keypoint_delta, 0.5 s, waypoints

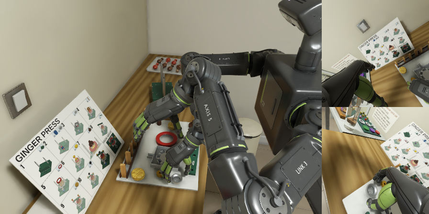R 54 693 617, 0 100 0, -94 0 -34, 56, tips 15 11 124, 24 83 125, 6 82 125, -10 40 66, -21 39 59. L -8 429 533, 0 100 0, 99 0 -10, 96, tips 15 12 123, 21 -106 124, 4 -106 125, -13 -107 122, -28 -104 102. Base. Camera 736, -1 54 84, 100 1 0

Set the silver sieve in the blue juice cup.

R500516501493499496509499502t500503500i499497500m500496500r500500500l500500500 L500500500500500500500500500 B500500500
